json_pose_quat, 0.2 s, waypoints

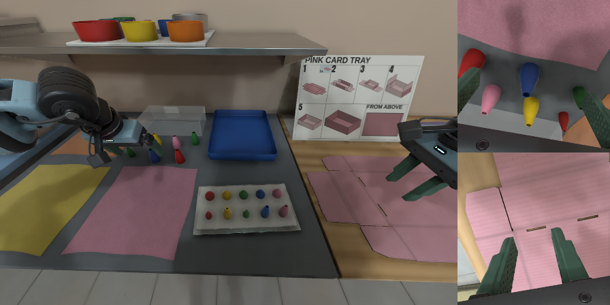R 412 -367 112, 1 1 -100, 100 1 1, 38. L 526 270 87, 35 0 -94, -2 100 -1, 110. Base. Head 2 44. Camera 216 2 392, 72 2 -70, 3 -100 0
{"right": {"position": [0.412, -0.367, 0.112], "rotation": [0.001, 0.703, 0.712, 0.005], "gripper": 0.038}, "left": {"position": [0.526, 0.270, 0.087], "rotation": [0.176, -0.012, 0.984, -0.003], "gripper": 0.110}, "base": [0.000, 0.000, 0.000], "head": [0.029, 0.770]}

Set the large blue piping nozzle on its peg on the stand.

{"right": {"rotation": [0.003, 0.703, 0.711, 0.003]}, "left": {"position": [0.533, 0.270, 0.080], "rotation": [0.174, -0.006, 0.985, -0.008], "gripper": 0.072}, "base": [0.001, 0.000, 0.000], "head": [0.020, 0.770]}
